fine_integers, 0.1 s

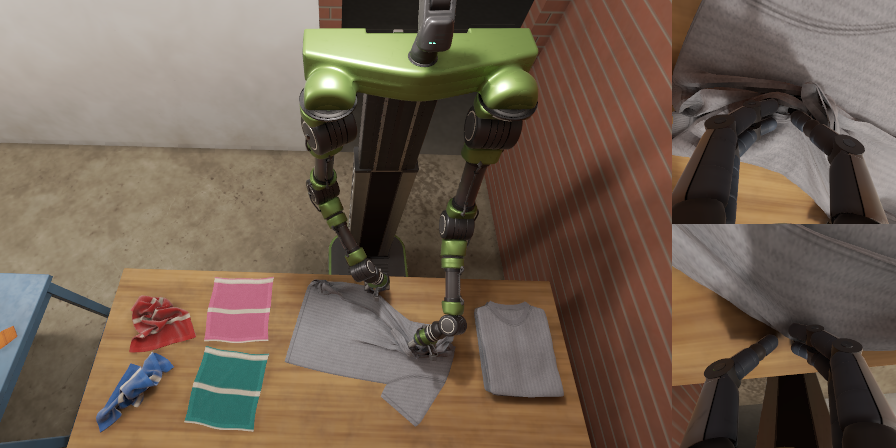R 305 -29 799, 0 0 -100, -8 -100 0, 12, tips 0 -15 145, 12 13 146, -12 15 147. L 548 129 826, 16 0 -99, 8 -100 1, 14, tips 0 16 145, 12 -15 147, -12 -15 147. Base. Camera 752 -211 2293, -46 1 -89, 1 100 0
30451,-2909,79913,31385,-1261,71,1227,0,-1523,14523,1151,1339,14634,-1152,1489,14717,54837,12902,82576,31233,1298,2543,1384,0,1624,14547,1151,-1462,14673,-1151,-1479,14680,0,0,0

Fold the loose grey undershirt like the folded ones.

30189,-3041,79867,31371,-1266,-19,2641,0,-2273,14573,1151,2841,14830,-1151,2390,14716,54973,12931,82714,31235,1360,2630,2098,0,2174,14547,1152,-2162,14674,-1152,-2179,14680,0,-1,0
